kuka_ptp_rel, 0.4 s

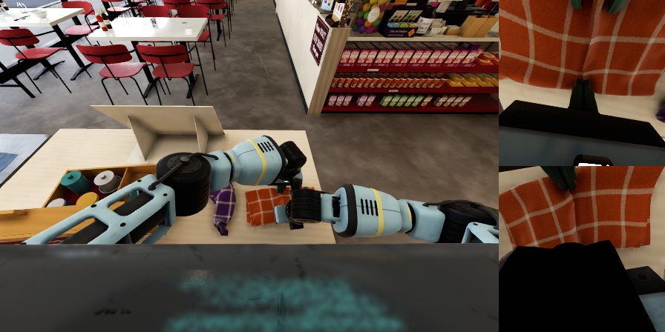R joints 60 38 -87 118 36 -81 76, 358 -130 20, 27 3 -96, 11 -99 0, 28. L joints 79 -17 -101 42 -105 70 64, 472 -120 16, 7 0 -100, 1 100 0, 2. Torso joints 504. Base. Head 0 52. Camera 107 0 623, 62 0 -78, 0 -100 0

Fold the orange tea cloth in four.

R: PTP_REL {A1 0.10, A2 0.31, A3 0.46, A4 0.40, A5 -1.10, A6 0.22, A7 0.51}
L: GRIP(0.2)
